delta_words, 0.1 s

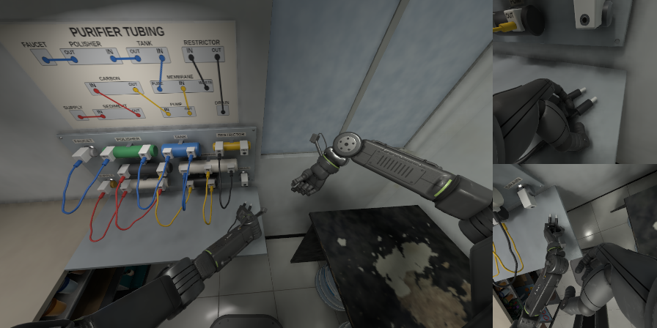R 142 417 323, -86 31 -41, 21 94 27, 14, tips 14 21 91, 14 58 91, 6 36 62, -9 34 55, -18 33 49. L 14 741 426, 36 84 42, 76 0 -65, 15, tips 14 -20 91, 14 -59 91, 6 -37 62, -8 -34 56, -18 -33 50. Base. Head 0 44. Camera 746, 0 69 72, 100 0 0

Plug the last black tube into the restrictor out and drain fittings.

R right 0 tipaway 0 open 1t500500500i500501500m500500500r500500500l500500500 L down 6 away 1 tipaway 0 open 1t500501500i500500500m500500500r500500499l500500500 B500500500 E500500
